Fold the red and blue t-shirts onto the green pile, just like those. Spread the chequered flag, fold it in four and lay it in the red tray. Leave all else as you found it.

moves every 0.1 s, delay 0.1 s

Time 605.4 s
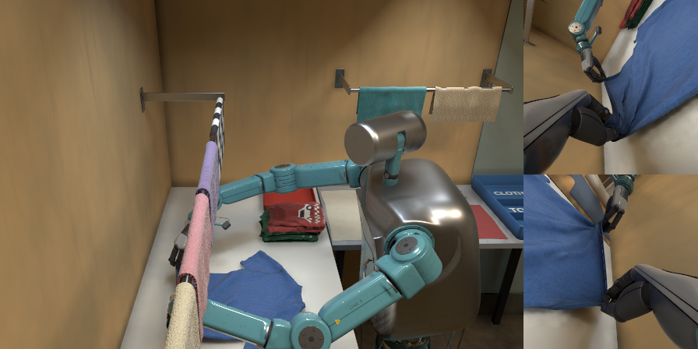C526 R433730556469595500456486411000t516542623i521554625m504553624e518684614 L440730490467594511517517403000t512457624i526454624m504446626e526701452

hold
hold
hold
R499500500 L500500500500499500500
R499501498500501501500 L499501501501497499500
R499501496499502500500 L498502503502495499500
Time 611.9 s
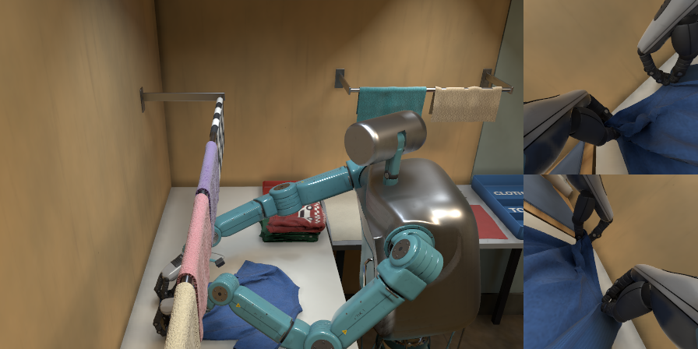C526 R428740528474595485429470437000t516542623i521554625m504552624e518689586 L435736491469595500595531500000t513457624i526453625m504447626e537721464

hold
hold
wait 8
L499502498500499500500
L499504497
Lt504488495i495506497m501505497
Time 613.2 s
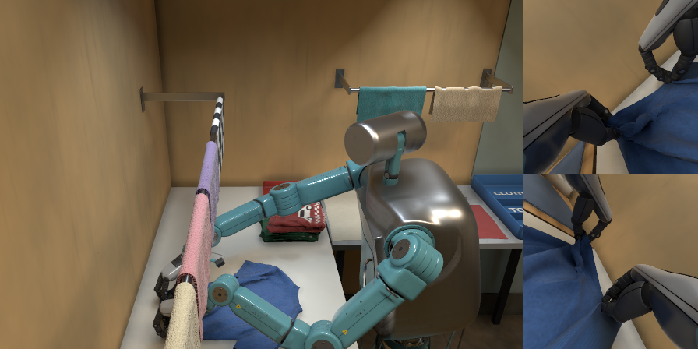C526 R428740528474595485429470437000t516542623i521554625m504552624e518689586 L435737490469595500595531501000t513457624i526453625m504447626e537721464

Lt503502499i496495500m500496498
Lt502512501i497485501m500491499
Lt504514501i498485500m500491499
Lt503512501i498487500
Lt501505500i499495500m500497500
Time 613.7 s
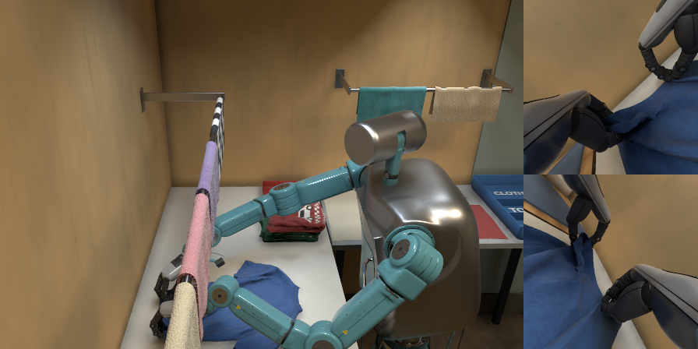C526 R428740528474595485429470437000t516542623i521554625m504552624e518689586 L435737490469595500595531501018t515469624i521437625m504437625e537721464

Lt500501500
hold
L499500500
L498500499t500502500i500498500m500498500
L496500499
L494500499t500503500i500497500m500497500
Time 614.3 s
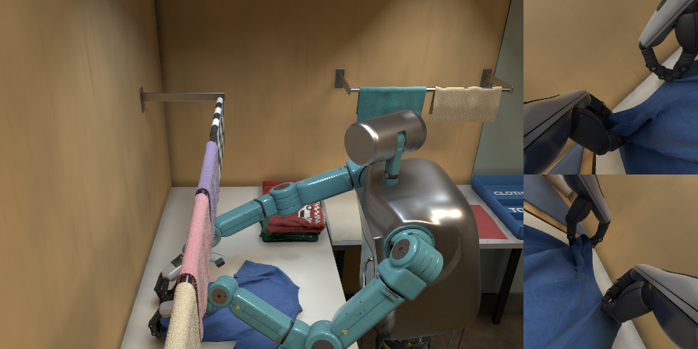C526 R428740528474595485429470437000t516542623i521554625m504552624e518689586 L434738489469595500595531501022t515472624i521434625m504435625e537721464

L492500498t500503500m500497500
L490500497i500498500
L489499496e491491497
L488499496e490489496
L489499495e491490497
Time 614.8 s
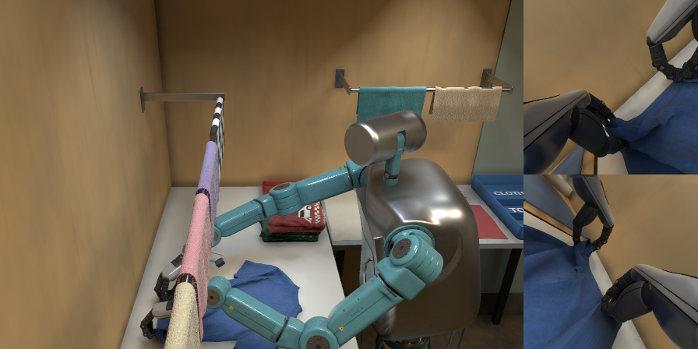C526 R428740528474595485429470437000t516542623i521554625m504552624e518689586 L430737488469595500595531501028t515475624i521432625m504432625e534718464

L491498496
L495497497499502500500
L498495499499504500500
L500492499499505500500
L501489500498505500500
